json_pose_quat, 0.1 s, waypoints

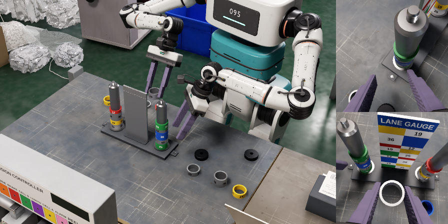R 429 -134 169, 49 10 -87, 19 -98 0, 46. L 479 39 114, 34 -24 -91, -57 -82 0, 62. Base. Camera 1425 889 1187, -57 -54 -62, -69 72 1
{"right": {"position": [0.429, -0.134, 0.169], "rotation": [0.027, -0.962, -0.093, -0.256], "gripper": 0.046}, "left": {"position": [0.479, 0.039, 0.114], "rotation": [0.064, 0.932, -0.294, 0.204], "gripper": 0.062}, "base": [0.000, 0.000, 0.000]}

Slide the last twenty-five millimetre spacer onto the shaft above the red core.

{"right": {"position": [0.471, -0.170, 0.246], "rotation": [0.019, -0.963, -0.078, -0.256], "gripper": 0.040}, "left": {"position": [0.498, 0.100, 0.076], "rotation": [0.073, 0.922, -0.212, 0.316]}}
